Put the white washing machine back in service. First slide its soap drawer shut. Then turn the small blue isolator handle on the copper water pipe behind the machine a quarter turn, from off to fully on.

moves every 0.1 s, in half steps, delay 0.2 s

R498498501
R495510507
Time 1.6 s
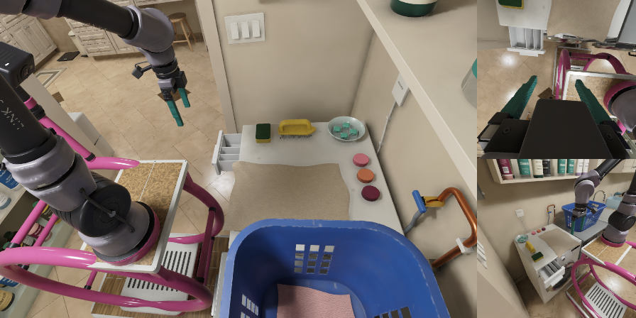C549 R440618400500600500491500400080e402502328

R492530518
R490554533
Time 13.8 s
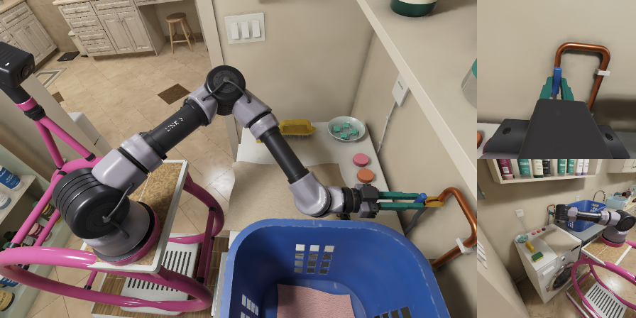C549 R595646326600501491491500400016e476597396

hold
hold
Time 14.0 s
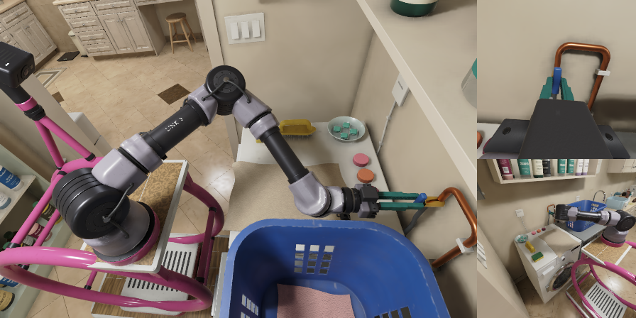C549 R595646326600501491491500400016e476597396

hold
R494498501497500499540
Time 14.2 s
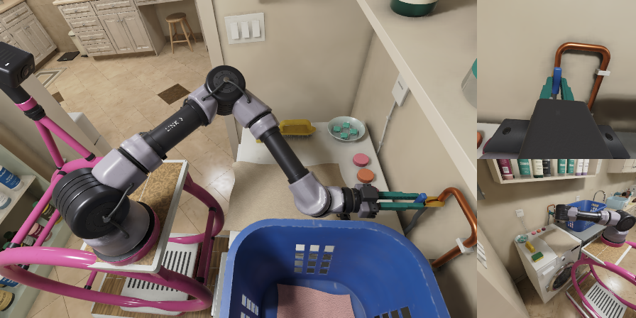C549 R595646327600500491491499400030e476597396

R476498502499500498540
R452498503500500500518
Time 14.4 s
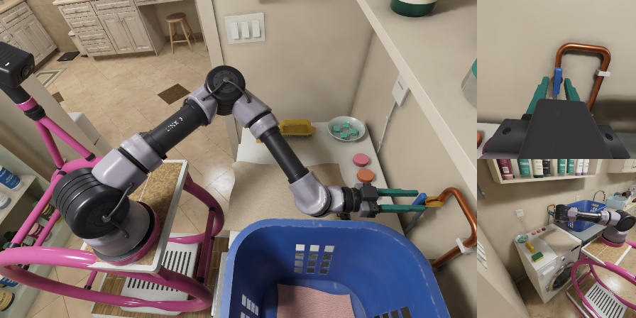C549 R595645327600500491491499400047e476597396

R425492509e463486532
R407486517e449482541
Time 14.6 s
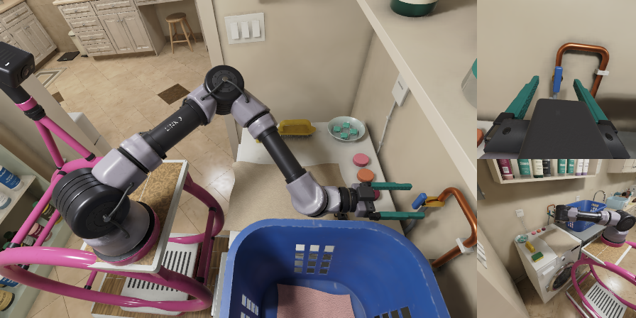C549 R591646327600500491491498400080e475597397

R401478522e441474543
R405472526e438468541
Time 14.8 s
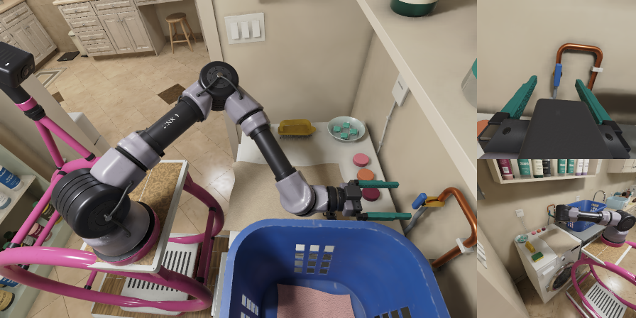C549 R583645329600500491491498400080e471595400

R422474524
R444478519
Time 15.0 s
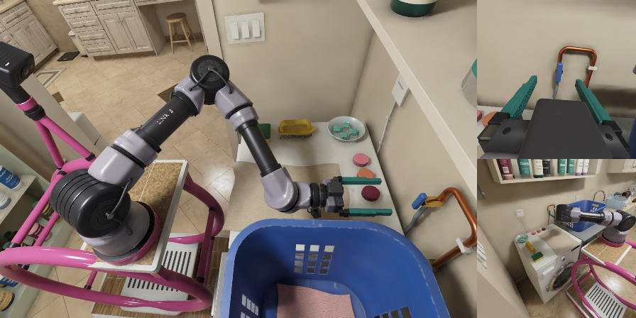C549 R572643331600500491491498400080e465592405

R471488509
R490494503
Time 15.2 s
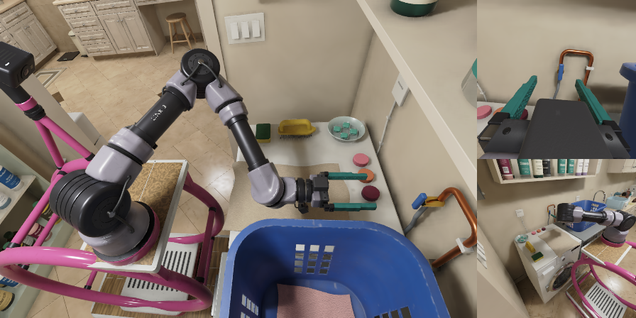C549 R565640334600500491491498400080e459589409

hold
hold
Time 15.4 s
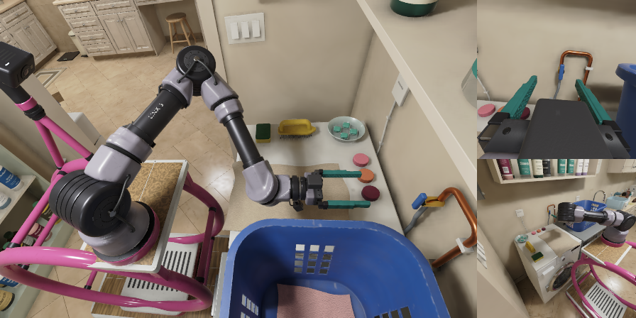C549 R563639335600500491491498400080e456587410

hold
hold
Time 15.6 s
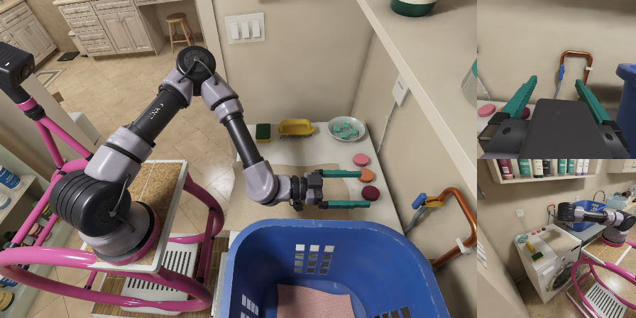C549 R563639335600500491491498400080e456587410

hold
hold
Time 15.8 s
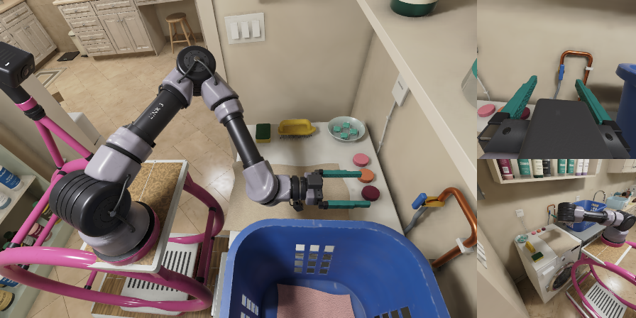C549 R563639335600500491491498400080e456587410

hold
hold
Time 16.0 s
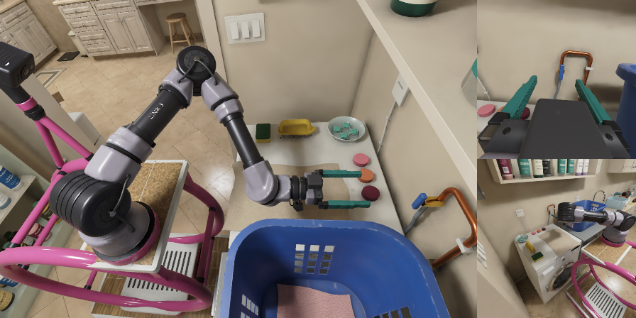C549 R563639335600500491491498400080e456587410

hold
hold
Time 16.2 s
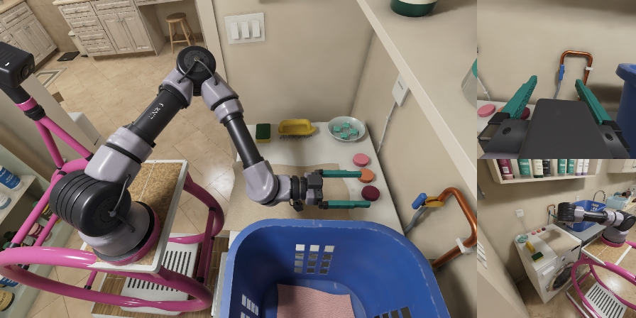C549 R563639335600500491491498400080e456587410

hold
hold
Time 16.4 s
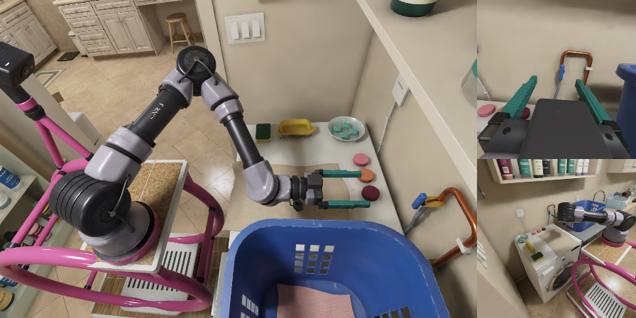C549 R563639335600500491491498400080e456587410

hold
hold
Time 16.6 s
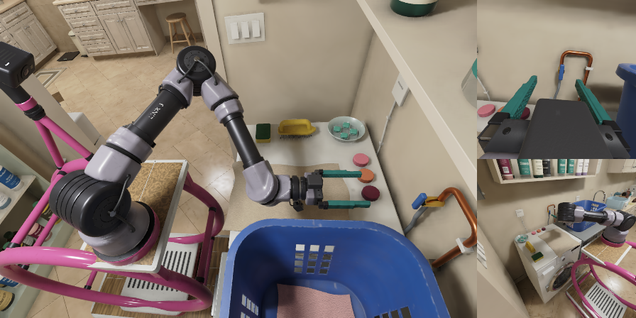C549 R563639335600500491491498400080e456587410

hold
hold
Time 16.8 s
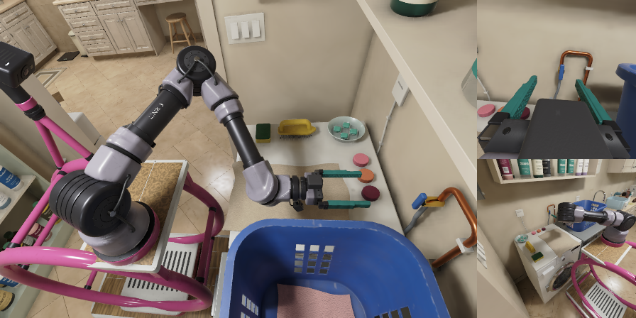C549 R563639335600500491491498400080e456587410

hold
hold
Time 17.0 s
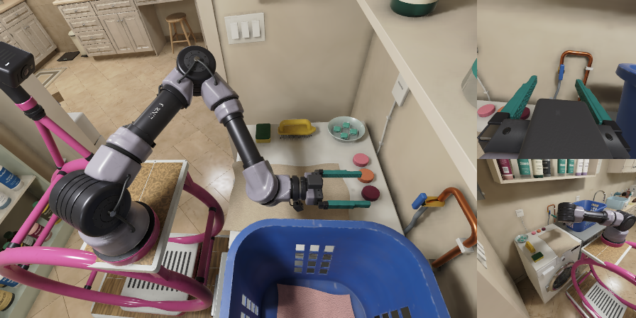C549 R563639335600500491491498400080e456587410

hold
hold
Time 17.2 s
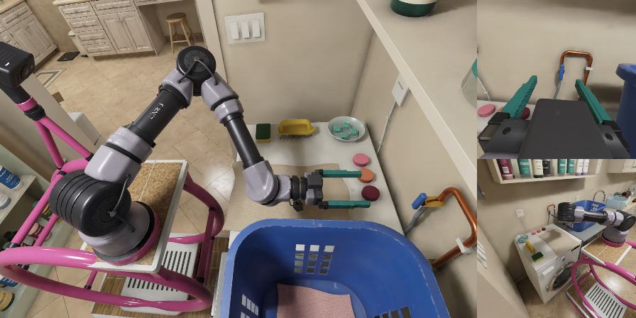C549 R563639335600500491491498400080e456587410

done
